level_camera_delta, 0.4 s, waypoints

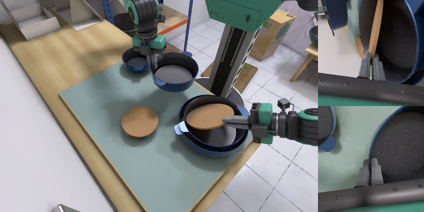R -23 455 550, 12 99 -4, 92 -12 -36, 4. L 217 477 305, -79 48 39, 29 84 -46, 5. Camera 601, 0 79 61, 100 0 0

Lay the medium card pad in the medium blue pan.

R500499500500500499496 L500504500500500500565
